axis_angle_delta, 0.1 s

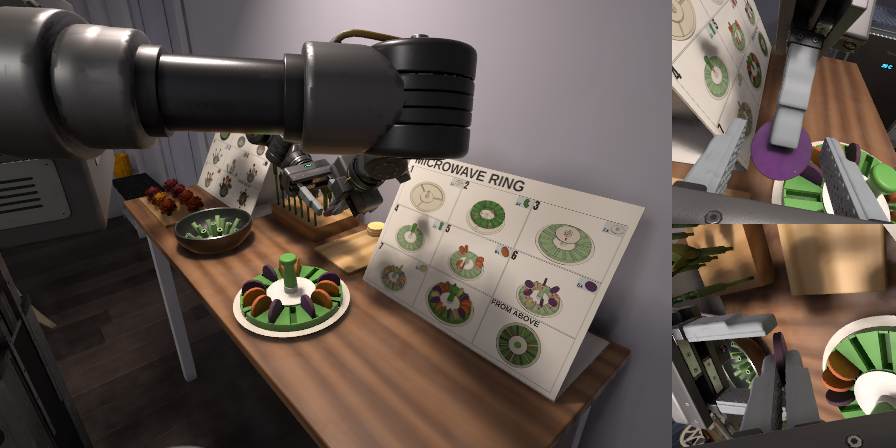R 522 9 171, -12 70 -71, 12 -70 -71, 5. L 519 26 171, 16 -91 -39, -98 -18 0, 60. Base. Camera 206 -695 497, 37 83 -43, 91 -42 -4

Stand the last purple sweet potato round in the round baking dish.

right position: 0.1 -0.7 0.7; rotation: -0.70 -0.55 0.45 1.1; gripper: 0.6
left position: 0.1 0.9 0.2; rotation: 0.74 0.60 0.31 1.6
base: 0.0 0.0 0.0
